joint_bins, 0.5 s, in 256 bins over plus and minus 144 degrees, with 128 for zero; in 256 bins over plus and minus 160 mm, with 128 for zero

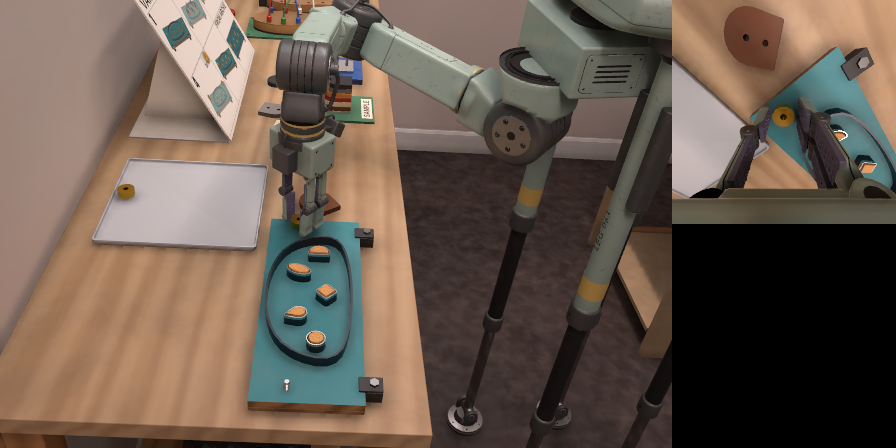R joints 50 99 -71 121 -73 101 -146, 610 79 44, 0 0 -100, -64 76 0, 34. Torso joints 585. Base. Camera 740 935 687, -17 -78 -60, -98 17 6

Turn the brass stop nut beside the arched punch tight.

128 128 128 128 128 128 128 43 128 128 128 128
